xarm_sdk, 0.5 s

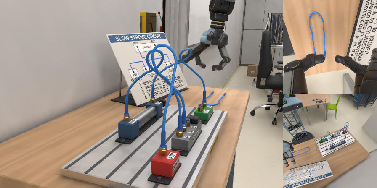R 663 -213 122, 15 3 -99, 91 -39 12, 28, tips 0 -27 158, 30 125 157, 0 24 160, -30 124 158. Base. Camera 783 1074 319, 14 -96 -24, -99 -14 0
arm.set_servo_cartesian([663.3, -213.1, 121.7, 172.9, -4.8, 67.2])
arm.set_gripper_position(154)
arm.move_thumb(0.0, -26.5, 157.8)
arm.move_index(30.3, 124.8, 156.7)
arm.move_middle(0.0, 24.3, 160.2)
arm.move_ring(-30.3, 123.7, 158.0)
base.move(0.0, 0.0, 0.0)

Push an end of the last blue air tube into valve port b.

arm.set_servo_cartesian([642.7, -247.2, 36.2, 174.0, -0.2, 67.4])
arm.set_gripper_position(155)
arm.move_thumb(0.0, -26.2, 157.9)
arm.move_middle(0.0, 24.3, 160.1)
arm.move_ring(-30.3, 125.7, 156.6)
base.move(-0.2, 0.0, 0.0)
